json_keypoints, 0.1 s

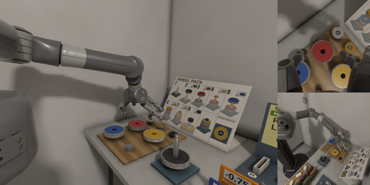R 756 -41 86, 43 5 -90, 15 -99 2, 108, tips 0 -67 176, 30 125 157, 0 65 178, -30 124 157. Base. Camera 10 -256 374, 94 26 -21, 27 -96 1
{"arm": {"points": [704.5, -46.4, 194.3, 746.3, 22.9, 84.9, 766.2, -103.9, 87.4], "thumb": [0.0, -67.0, 176.4], "index": [30.3, 124.8, 156.9], "middle": [0.0, 64.6, 178.4], "ring": [-30.3, 124.1, 157.5]}, "base": [0.0, 0.0, 0.000]}

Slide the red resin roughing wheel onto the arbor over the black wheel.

{"arm": {"points": [706.3, -45.8, 178.6, 748.3, 24.3, 69.7, 770.3, -102.2, 72.5], "thumb": [0.0, -67.2, 176.4], "index": [30.3, 124.5, 157.1], "middle": [0.0, 64.6, 178.2], "ring": [-30.3, 124.4, 157.2]}}
